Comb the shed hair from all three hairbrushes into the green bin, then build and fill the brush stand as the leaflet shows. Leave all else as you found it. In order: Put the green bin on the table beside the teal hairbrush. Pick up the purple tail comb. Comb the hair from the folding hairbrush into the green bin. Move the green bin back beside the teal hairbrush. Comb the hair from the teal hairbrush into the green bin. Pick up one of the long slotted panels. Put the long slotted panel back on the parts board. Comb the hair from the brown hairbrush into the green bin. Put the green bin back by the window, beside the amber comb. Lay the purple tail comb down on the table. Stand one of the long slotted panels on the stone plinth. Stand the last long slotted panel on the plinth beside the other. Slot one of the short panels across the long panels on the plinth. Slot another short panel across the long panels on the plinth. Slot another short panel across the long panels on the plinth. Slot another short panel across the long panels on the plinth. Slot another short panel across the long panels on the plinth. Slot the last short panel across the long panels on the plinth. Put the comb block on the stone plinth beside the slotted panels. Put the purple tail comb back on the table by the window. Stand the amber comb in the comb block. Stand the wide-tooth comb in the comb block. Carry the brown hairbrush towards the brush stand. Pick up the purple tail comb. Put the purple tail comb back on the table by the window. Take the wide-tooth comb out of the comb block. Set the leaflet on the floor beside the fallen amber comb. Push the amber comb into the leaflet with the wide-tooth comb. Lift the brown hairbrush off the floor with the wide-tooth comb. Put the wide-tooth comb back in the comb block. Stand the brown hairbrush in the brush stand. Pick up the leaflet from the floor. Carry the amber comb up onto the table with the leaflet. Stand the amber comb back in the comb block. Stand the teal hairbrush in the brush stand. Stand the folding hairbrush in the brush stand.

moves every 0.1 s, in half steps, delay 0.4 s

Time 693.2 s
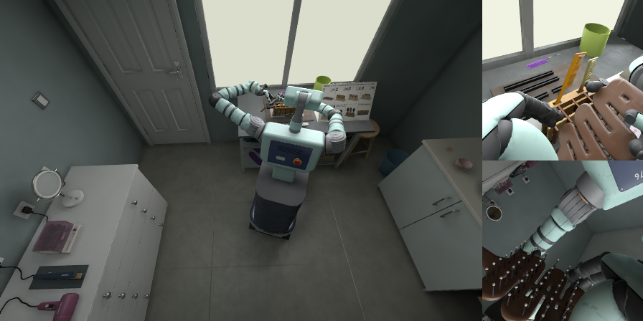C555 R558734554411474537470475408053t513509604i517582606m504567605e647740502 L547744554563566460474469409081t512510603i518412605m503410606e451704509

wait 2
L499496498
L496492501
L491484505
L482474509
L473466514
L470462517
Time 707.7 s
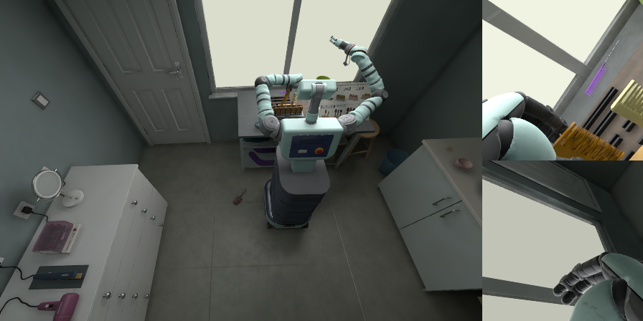C555 R644664597492521597414449504035t512515604i518563606m503563606e708709511 L584754593482598503502504400018t513476604i518444605m503446606e524697537

Lt500495500i500506500m500506500
Lt500495500i500506500
Lt500495500i500506500
Lt500495498i500504498m500502498
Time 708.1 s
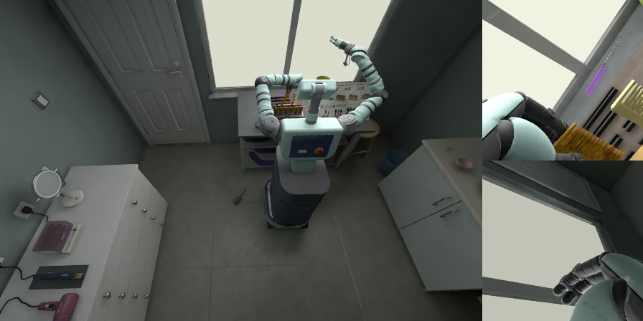C555 R644664597492521597414449504035t512515604i518563606m503563606e708709511 L584754593482598503502504400007t513471605i518450606m503453605e524697537

Lt501487495i499508496m500504497
Lt502481491i499510494m501506496
Li499508495
Lt503479492i499510495m501508497
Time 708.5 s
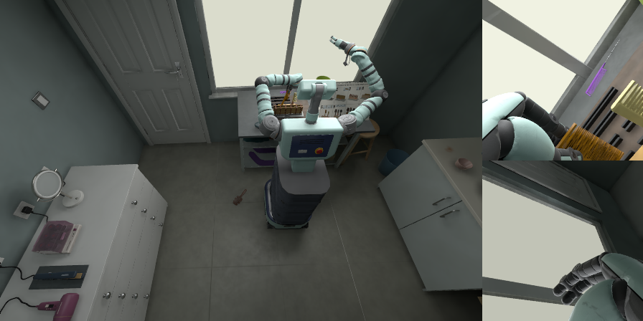C555 R644664597492521597414449504035t512515604i518563606m503563606e708709511 L584754593482598503502504400000t513469605i518455606m503457606e524697537

Lt502481492i498511495m500509496
hold
hold
hold
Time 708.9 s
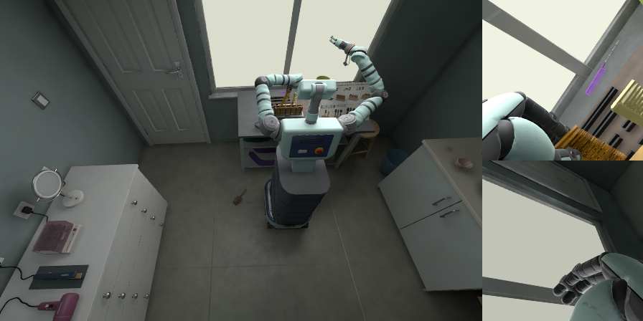C555 R644664597492521597414449504035t512515604i518563606m503563606e708709511 L584754593482598503502504400000t513467604i518457605m504457605e524697538

L498492498
L498486496
L498478496
L500470496
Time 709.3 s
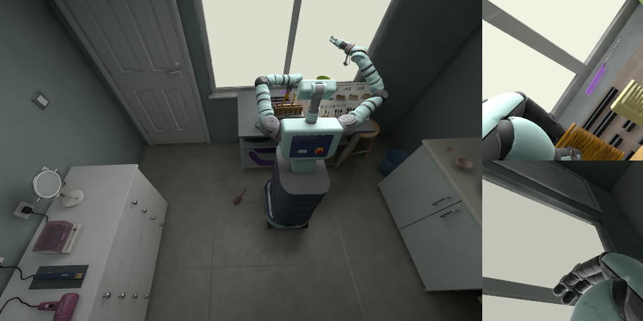C555 R644664597492521597414449504035t512515604i518563606m503563606e708709511 L584754593482598503502504400000t513467604i516456605m504458605e524697537

L502462498
L500458498
L500454496
L500450496
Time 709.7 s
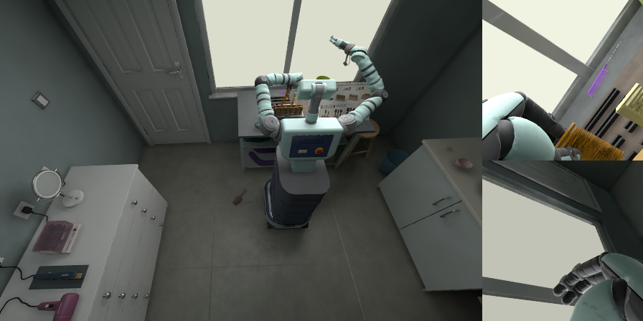C555 R644664597492521597414449504035t512515604i518563606m503563606e708709511 L584751593482598503502504400000t513467604i516456605m504458605e524696537

L500446498
L498442498
L498444496
L498450498
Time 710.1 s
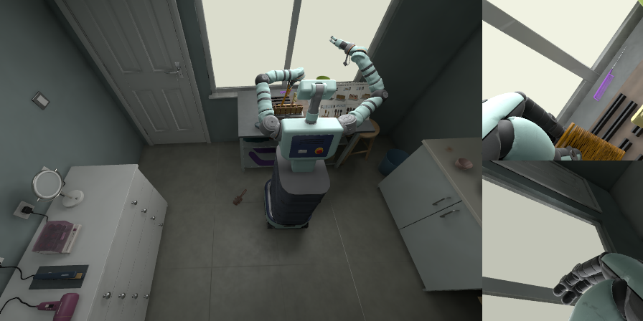C555 R644664597492521597414449504035t512515604i518563606m503563606e708709511 L585742592482598503502504400000t513467604i516456605m504458605e525691535

L498464498
L498476498
L498486498
hold
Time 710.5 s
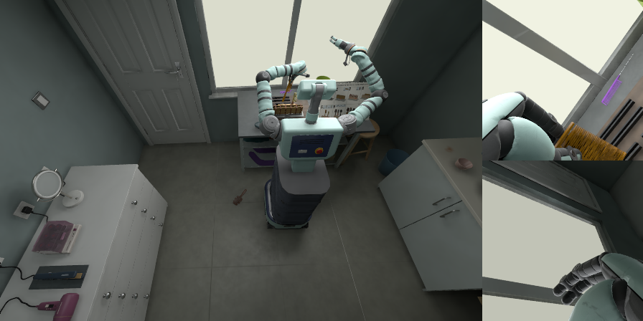C555 R644664597492521597414449504035t512515604i518563606m503563606e708709511 L585731592482598503502504400000t513467604i516456605m504458605e526685533

hold
L484494505504500500500
L469490515508500500500
L447482528512498500500e464512501
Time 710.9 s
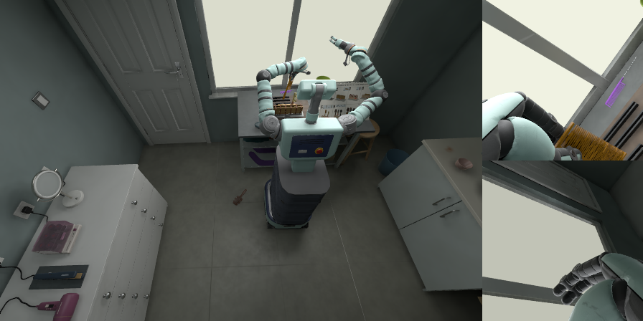C555 R644664597492521597414449504035t512515604i518563606m503563606e708709511 L585727593482598503502504400000t513467604i516456605m504458605e526683532

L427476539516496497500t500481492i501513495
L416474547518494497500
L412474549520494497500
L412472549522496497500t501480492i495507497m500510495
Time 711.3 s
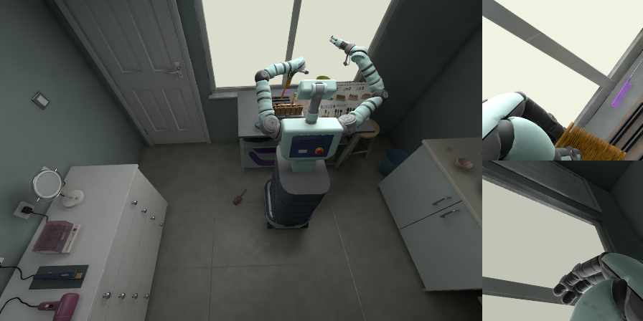C555 R645664597492521597414449504035t512515604i518563606m503563606e708709511 L581726595482598507502508400000t513467604i516456605m504458605e524683531

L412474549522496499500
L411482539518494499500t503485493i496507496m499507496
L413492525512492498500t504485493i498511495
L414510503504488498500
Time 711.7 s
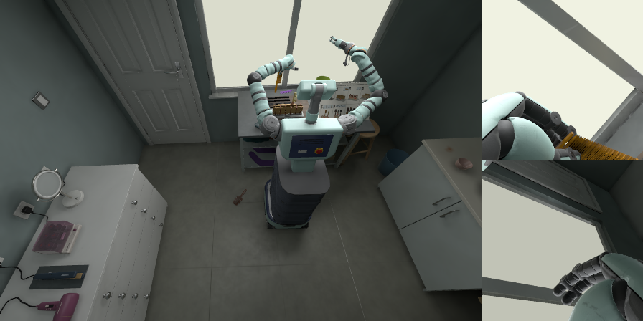C555 R644664597492521597414449504035t512515604i518563606m503563606e708709511 L563720607484597520506521403000t511463603i521462604m504458605e512685530

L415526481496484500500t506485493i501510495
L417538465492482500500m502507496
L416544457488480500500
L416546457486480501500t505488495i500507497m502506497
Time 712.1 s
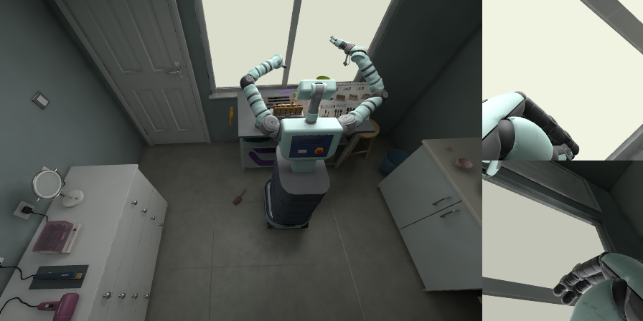C555 R644664597492521597414449503035t512515604i518563606m503563606e708709511 L543718615484594529512532406000t509460602i516462604m502458605e501687527

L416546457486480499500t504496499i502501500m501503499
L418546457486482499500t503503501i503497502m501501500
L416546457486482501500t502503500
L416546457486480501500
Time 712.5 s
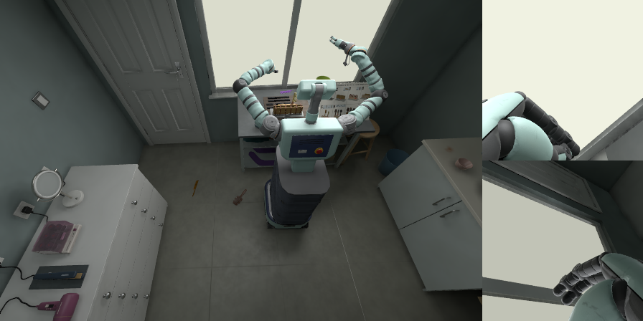C555 R644664596492521597414449503035t512515604i518563606m503563606e708709511 L525727607480596521525526407000t509460602i516463603m502458605e490689521

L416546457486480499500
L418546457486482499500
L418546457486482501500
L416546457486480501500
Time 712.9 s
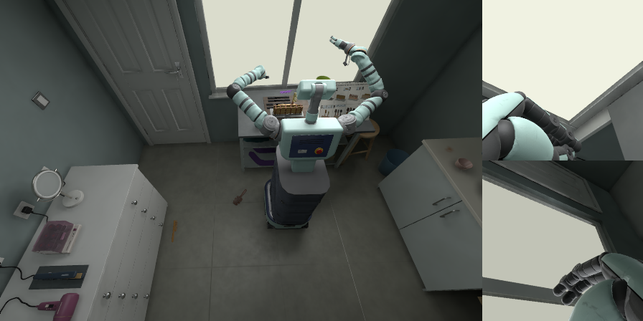C555 R644664597492521597414449503035t512515604i518563606m503563606e708709511 L506738598479597509538516409000t510462602i519460605m503457606e480692513

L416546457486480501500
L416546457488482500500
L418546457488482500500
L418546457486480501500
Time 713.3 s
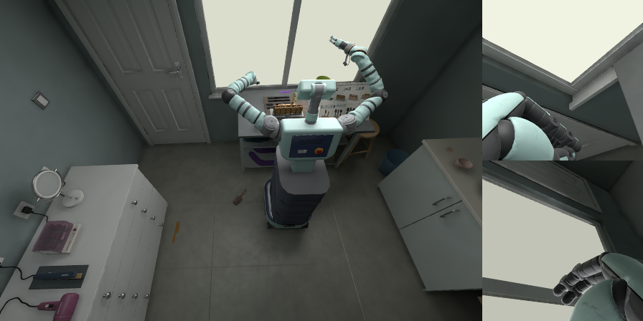C555 R644664597492521597414449503035t512515604i518563606m503563606e708709511 L488749589479598496551507414000t510463602i519460605m503457606e473696506

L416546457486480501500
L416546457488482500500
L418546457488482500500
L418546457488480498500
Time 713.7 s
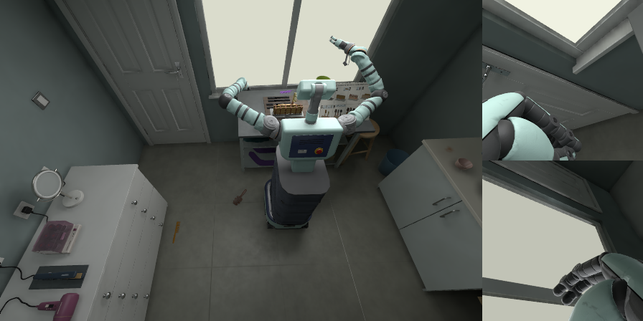C555 R644664596492521597414449503035t512515604i518563606m503563606e708709512 L470760579481597483563499422000t510463602i519460605m503458606e468699499

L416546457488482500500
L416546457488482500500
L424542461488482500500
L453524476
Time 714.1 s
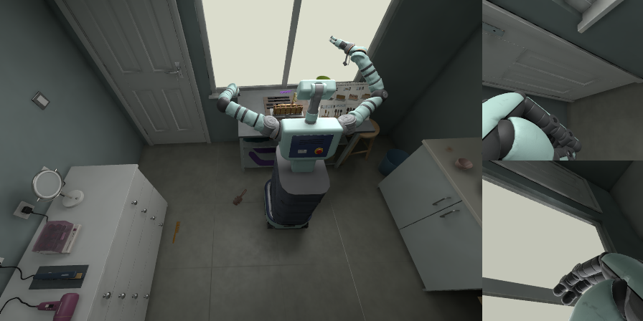C555 R644664597492521597414449504035t512515604i518563606m503563606e708709512 L451771570485594471573491433000t510463602i519460605m503458606e465703496

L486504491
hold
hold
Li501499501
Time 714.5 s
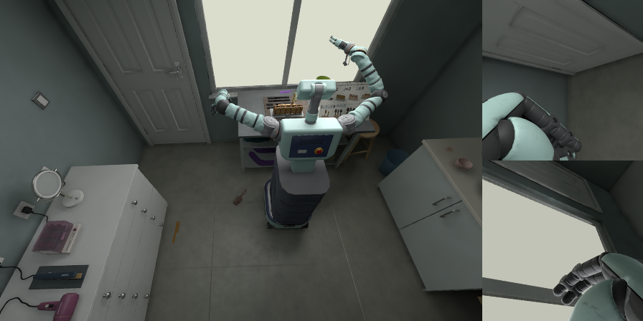C555 R644664597492521597414449504035t512515604i518563606m503563606e708709512 L434781561490591460581485444000t510463602i519460605m503458606e464707496

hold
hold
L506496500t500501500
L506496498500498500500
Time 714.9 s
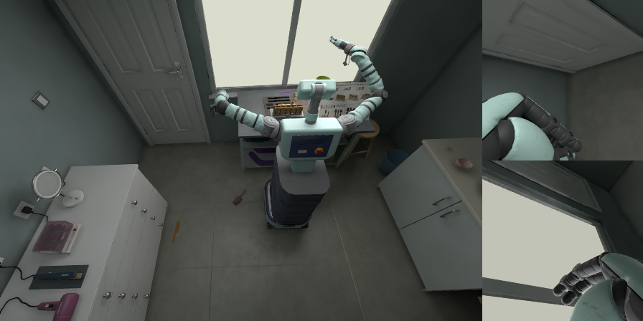C555 R644663597492521597414449504035t512515604i518563606m503563606e707709512 L433782561489591461581485444000t511463602i519459605m503458606e463707495

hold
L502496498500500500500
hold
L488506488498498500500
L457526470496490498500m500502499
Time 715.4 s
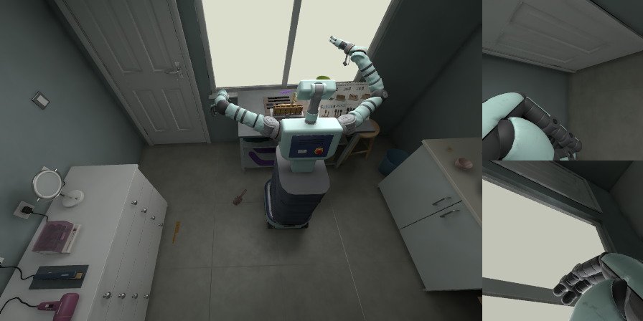C555 R644664597492521597414449504035t512515604i518563606m503563606e707709512 L434782561490591461582485445000t510464602i519460605m503458606e464707496

L446542450498484494500
L462550435506484490500
L483550423513486485500
L503550414521488481500
L517550407527490479500
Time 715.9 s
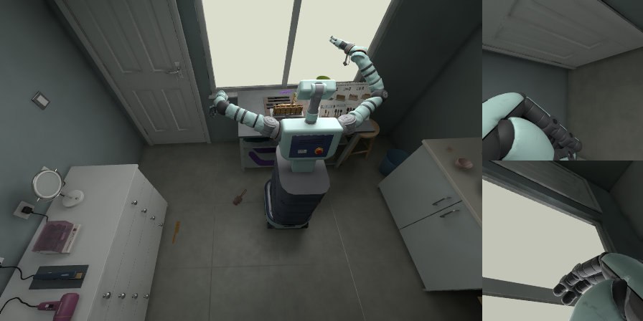C555 R644664597492521597414449504035t512515604i518563606m503563606e707709512 L430785558492591459583484447000t510464602i519460605m503458606e463709496

L520552407527490477500
L520554407527488475500i500499500
L518554407527488475500
L518554407529488477500
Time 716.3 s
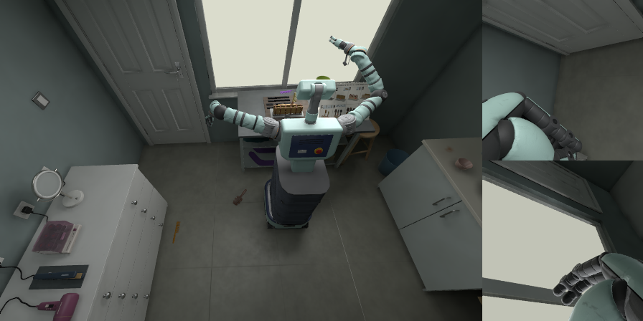C555 R644663597492521597414449503035t512515604i518563606m503563606e708709512 L425797542506594466587479455000t510464602i519460605m503458606e459709485

L518556407529488477500t501499500
L521548417523490477500
L516534439517494483500
L508524456514494491500
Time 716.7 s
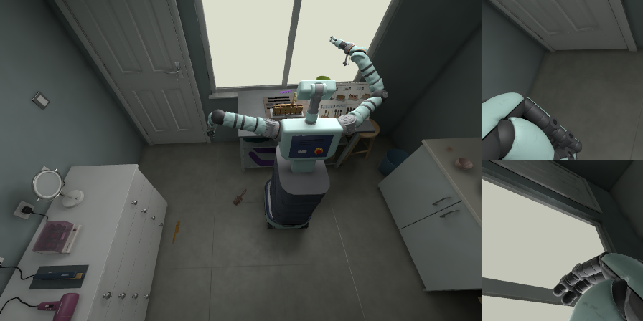C555 R644663596492521597414449504035t512515604i518563606m503563606e707709512 L430809523524596487586473457000t510464602i519461604m503459606e458706471

L509520462512494494500
L511520464510496492500i501497501
L510526454512496490500t501500500
L513542431519492483500t501500500
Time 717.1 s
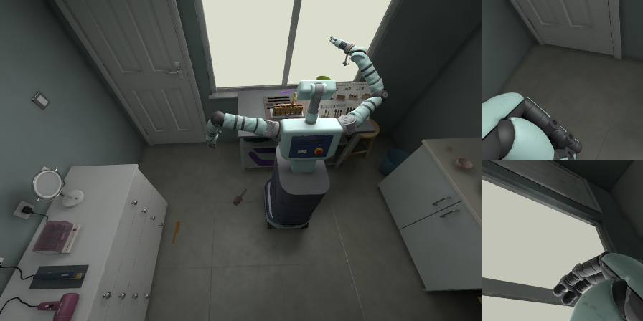C555 R644663596492521597414449504035t512515604i518563606m503563606e707709512 L434820507539592506585467458000t510464602i519462604m503459606e457707469

L517552415525490479500t500500499
L521556411527490479500t500499500
L523554419523492485500t500499500e495596484
L528550439514498495500t500500501
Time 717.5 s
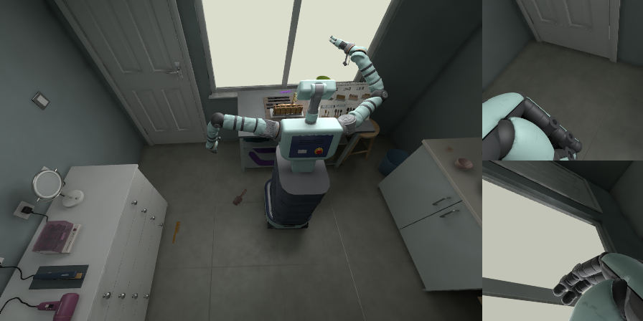C555 R644664597492521597414449504035t512515604i518563606m503563606e707709512 L436825498545588516584465458000t510464602i519461605m503459606e457711470

L535544461506504508500t501500500
L539540482497512520500t500500499
L544538498491516528500t500500499
L544536504489518530500
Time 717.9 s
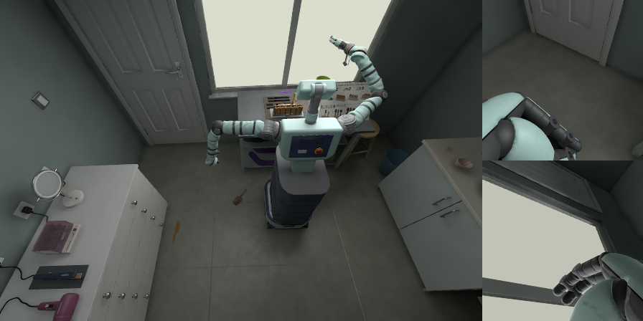C555 R644664597492521597414449504035t512515604i518563606m503563606e707709512 L440838481555576534581461457000t510464602i519460605m503459606e455729470

L544536504489518530500
L542536504487518531500t500499500
L544538504487518531500i500499500
L544538504489518530500
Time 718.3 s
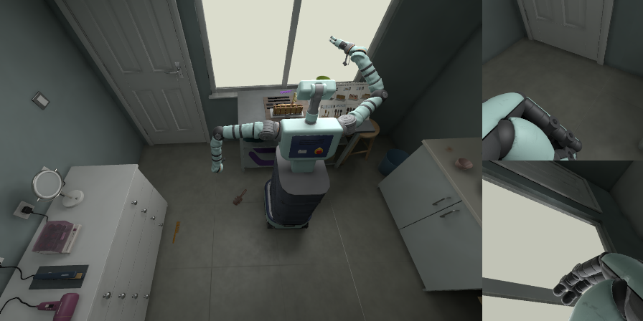C555 R644664597492521597414449504035t512515604i518563606m503563606e707709512 L448848476547583530582471451000t510464602i519460605m503459606e456738469

L544536504489518532500
L544536502487518533500t500499500e521552525
L544538502489518530500e527558529
L542536504489516528500
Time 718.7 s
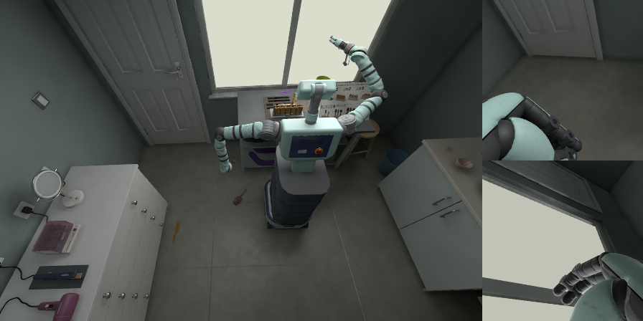C555 R644663596492521597414449504035t512515604i518563606m503563606e707709512 L457857477530594517580485442000t510464602i519460605m503459605e457744472

L536530505491514526500
L526522501493510518500
L516512499496506512500
L508504500
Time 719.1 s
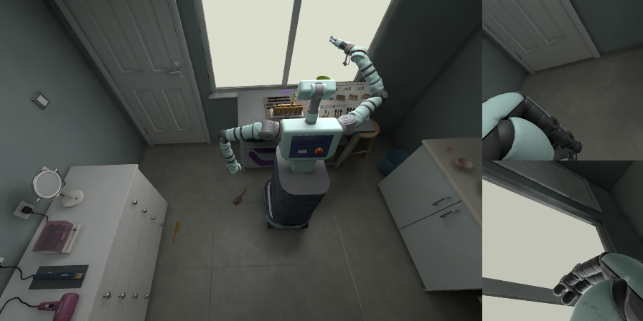C555 R644664597492521597414449504035t512515604i518563606m503563606e707709512 L465866477509599506574498432000t510464602i519461604m503459605e462755477

hold
hold
hold
hold
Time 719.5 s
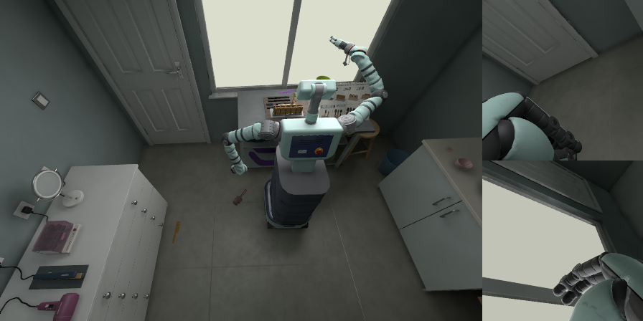C555 R644664597492521597414449504035t512515604i518563606m503563606e707709512 L471871478494600500568504427000t510464602i519461604m503459605e466763479

hold
L498498500
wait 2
L494496496500496498500
L488494492500490496500t500503501i501495502m500498500
L477490487500484494500t500511502i501486503m499490501
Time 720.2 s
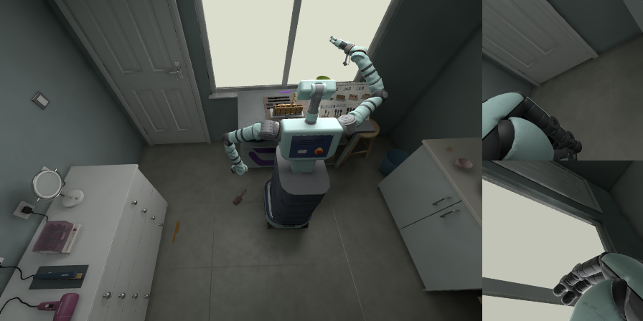C555 R644664597492521597414449504035t512515604i518563606m503563606e707709512 L471872478494600500568505426000t510464602i519461604m503459605e466763479

L467488481500476494500t500518501i502481502m499481501
L461486479500470492500t500516501i501481501m501487500
L457484478500468490500t501510500i500485500m501490499
L455482476500468490500i498494499
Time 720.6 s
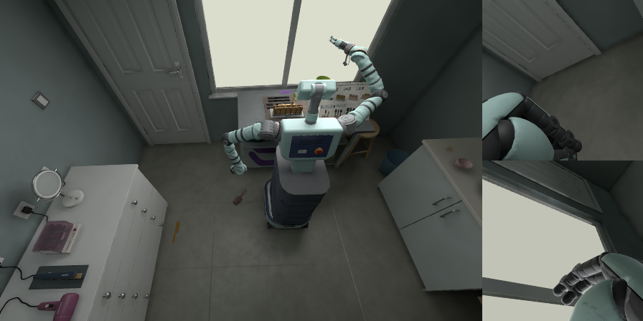C555 R644664597492521597414449504035t512515604i518563606m503563606e707709512 L469871477496600500571503430000t510465603i519459605m503457606e466762478

L455484476502466490500
L455484476502466490500
L455484476500466490500t501500500i499500499
L455484476500466488500
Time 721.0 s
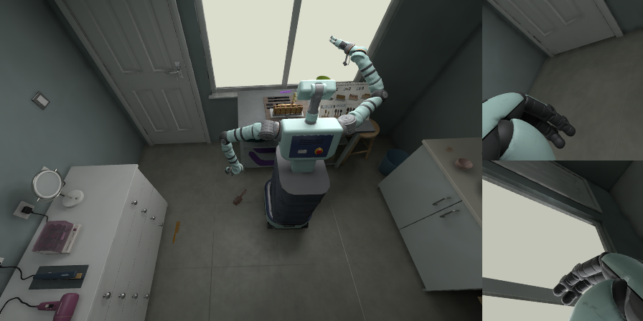C555 R644664597492521597414449504035t512515604i518563606m503563606e707709512 L460869472503600500585498448029t510482604i520438607m503441606e463757477

L455482476500468488500
L457482476500468490500t501499501
L457484476500466490500
L455484476500466490500
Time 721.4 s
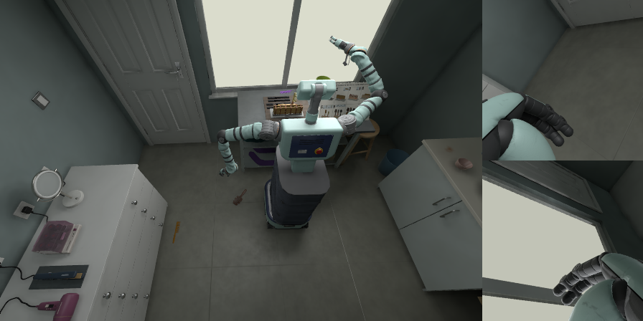C555 R644664597492521597414449504035t512515604i518563606m503563606e707709512 L450866467511599502595490472031t511483604i518439606m503439605e460751475

L455482476500466490500
L455482476500468490500
L457484476500468490500
L457486476500466490500
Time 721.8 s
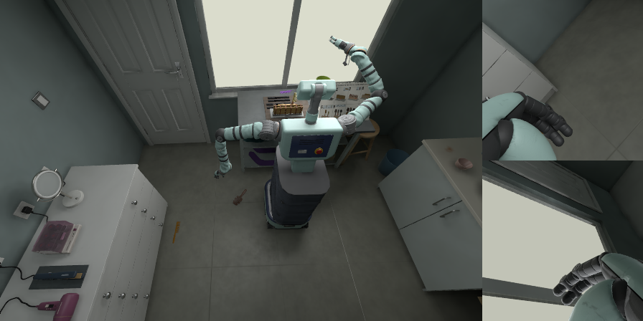C555 R644664597492521597414449504035t512515604i518563606m503563606e707709512 L441863462518598506598482497030t512482605i518439605m503439605e458746473

L457484476502466490500
L455482476502468490500
L455484474500468490500
L457484474500466490500
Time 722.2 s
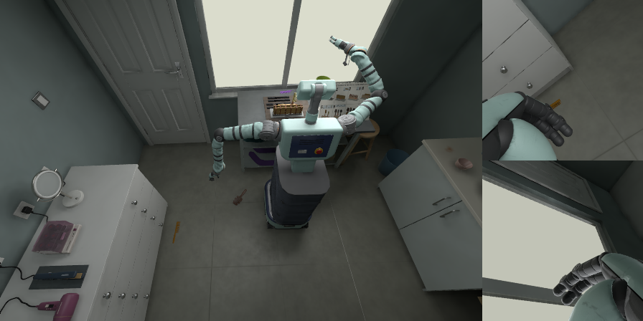C555 R644664597492521597414449504035t512515604i518563606m503563606e707709512 L431860457524596511594474521030t512482605i518439605m503439605e457742470

L457484474500468490500
L459484476500470490500
L465484479502474492500
L475488485502480494500
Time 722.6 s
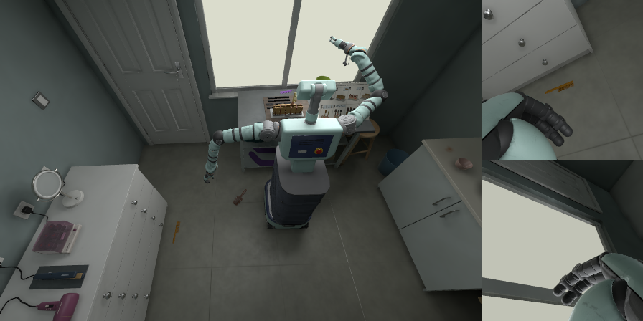C555 R644663597492521597414449503035t512515604i518563606m503563606e707709512 L422857452528594518583467544030t512482605i518439605m503439605e456740463

L486492491500488496500
L494494494500494498500
hold
hold
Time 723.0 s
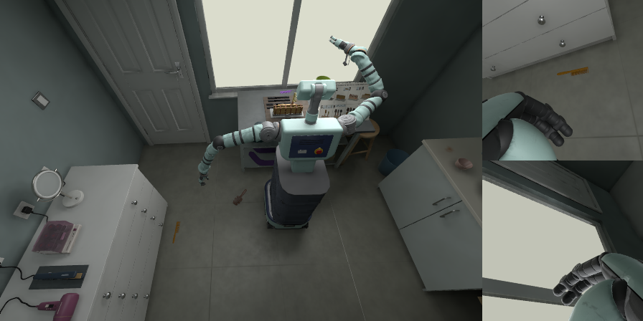C555 R644663596492521597414449504035t512515604i518563606m503563606e707709512 L413854448530592525569461561030t512482605i518439605m503439605e456742453

hold
L502490510498504502500
L503482526496510502500
L506470546494516502500
L508460564492522502500
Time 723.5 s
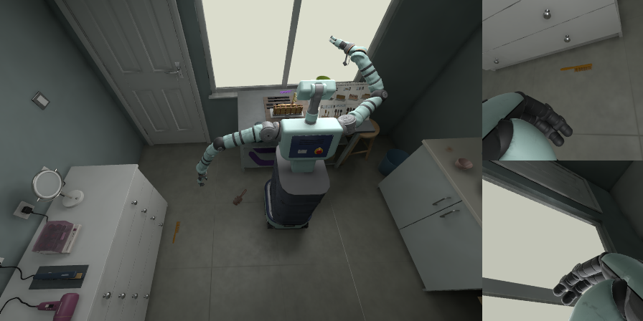C555 R644664597492521597414449504035t512515604i518563606m503563606e707709512 L412854447531592526566460564030t512482605i518439605m503439605e457744452

L509448582490528502500
L510440594490534504500
L512438596488536504500
L512438598488534504500
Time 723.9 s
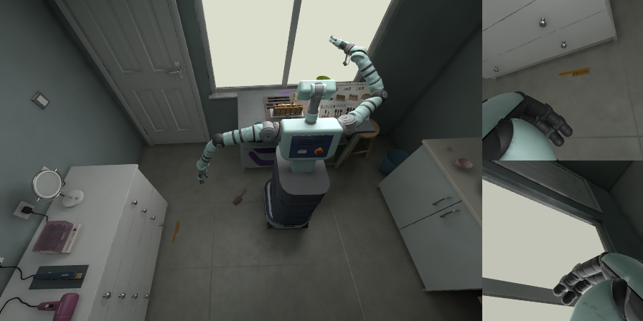C555 R644663596492521597414449504035t512515604i518563606m503563606e707709512 L412850453531593521571463560030t512482605i518439605m503439605e455739458

L510436598488534504500
L510438598488536504500
L512438598488536502500
L514438600488536502500
